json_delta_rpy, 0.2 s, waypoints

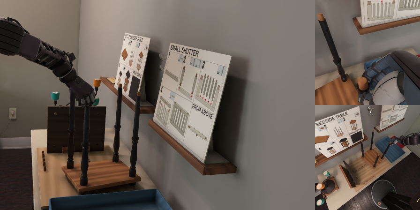R 491 -191 402, 25 55 -80, 74 -64 -21, 12, tips 9 29 103, 20 51 106, 2 55 106, -10 45 102, -24 47 92. Base. Camera 271 -1473 707, 36 91 -23, 93 -35 9

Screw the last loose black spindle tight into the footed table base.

{"arm": {"position": {"x": 0.6, "y": -0.8, "z": 0.0}, "rotation": {"roll": 0.2, "pitch": 0.2, "yaw": -0.3}, "grip": 0.19, "thumb": {"thumb_x": 0.0, "thumb_y": -3.0, "thumb_z": 0.0}, "index": {"index_x": 0.0, "index_y": 3.0, "index_z": 0.0}, "middle": {"middle_x": 0.0, "middle_y": 3.0, "middle_z": 0.0}, "ring": {"ring_x": 0.0, "ring_y": 3.0, "ring_z": 0.0}, "little": {"little_x": 0.0, "little_y": 3.0, "little_z": 0.0}}, "base": {"forward": 0.0, "left": 0.1, "turn_left": 0.0}}
